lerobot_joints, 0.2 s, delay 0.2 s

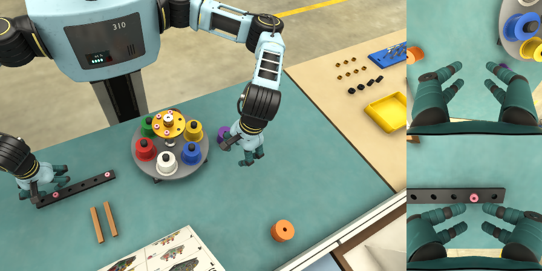R joints 82 86 -103 132 -105 75 -42, 333 -309 38, 0 0 -100, 1 -100 0, 22, tips 19 -19 109, 19 19 109, -19 20 109, -19 -19 109. L joints 89 46 -81 89 -91 98 -127, 521 227 179, 0 0 -100, -98 -18 0, 40, tips 19 28 131, 19 -29 131, -19 -28 131, -19 28 131. Torso joints 728. Base. Camera 751 -51 783, -45 29 -84, 44 89 7
{"right_j1.pos": 81.9, "right_j2.pos": 86.1, "right_j3.pos": -102.7, "right_j4.pos": 132.2, "right_j5.pos": -104.7, "right_j6.pos": 75.1, "right_j7.pos": -42.3, "right_grip.pos": 20, "right_thumb_x.pos": 18.7, "right_thumb_y.pos": -19.2, "right_thumb_z.pos": 108.8, "right_index_x.pos": 18.6, "right_index_y.pos": 19.2, "right_index_z.pos": 109.1, "right_middle_x.pos": -18.6, "right_middle_y.pos": 19.6, "right_middle_z.pos": 109.2, "right_ring_x.pos": -18.6, "right_ring_y.pos": -19.4, "right_ring_z.pos": 109.2, "left_j1.pos": 88.8, "left_j2.pos": 45.9, "left_j3.pos": -80.7, "left_j4.pos": 89.2, "left_j5.pos": -90.7, "left_j6.pos": 98.4, "left_j7.pos": -126.7, "left_grip.pos": 36, "left_thumb_x.pos": 18.6, "left_thumb_y.pos": 27.7, "left_thumb_z.pos": 130.8, "left_index_x.pos": 18.6, "left_index_y.pos": -28.6, "left_index_z.pos": 130.9, "left_middle_x.pos": -18.6, "left_middle_y.pos": -27.7, "left_middle_z.pos": 130.9, "left_ring_x.pos": -18.6, "left_ring_y.pos": 27.7, "left_ring_z.pos": 130.7, "t1.pos": 728.2, "forward.pos": 0.0, "left.pos": 0.0, "turn_left.pos": 0.0}

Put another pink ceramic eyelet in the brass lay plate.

{"right_j1.pos": 78.5, "right_j2.pos": 83.9, "right_j3.pos": -104.9, "right_j4.pos": 129.6, "right_j5.pos": -108.4, "right_j6.pos": 70.8, "right_j7.pos": -41.3, "right_grip.pos": 20, "right_thumb_x.pos": 18.7, "right_thumb_y.pos": -19.3, "right_thumb_z.pos": 108.9, "right_index_x.pos": 18.6, "right_index_y.pos": 19.1, "right_index_z.pos": 108.4, "right_middle_x.pos": -18.6, "right_middle_y.pos": 19.7, "right_middle_z.pos": 109.1, "right_ring_x.pos": -18.6, "right_ring_y.pos": -19.5, "right_ring_z.pos": 109.1, "left_j1.pos": 88.8, "left_j2.pos": 45.9, "left_j3.pos": -80.7, "left_j4.pos": 89.2, "left_j5.pos": -90.7, "left_j6.pos": 98.4, "left_j7.pos": -126.7, "left_grip.pos": 36, "left_thumb_x.pos": 18.6, "left_thumb_y.pos": 27.7, "left_thumb_z.pos": 130.7, "left_index_x.pos": 18.6, "left_index_y.pos": -28.3, "left_index_z.pos": 130.9, "left_middle_x.pos": -18.6, "left_middle_y.pos": -28.4, "left_middle_z.pos": 130.7, "left_ring_x.pos": -18.6, "left_ring_y.pos": 28.1, "left_ring_z.pos": 130.8, "t1.pos": 728.3, "forward.pos": -0.1, "left.pos": 0.0, "turn_left.pos": 0.0}
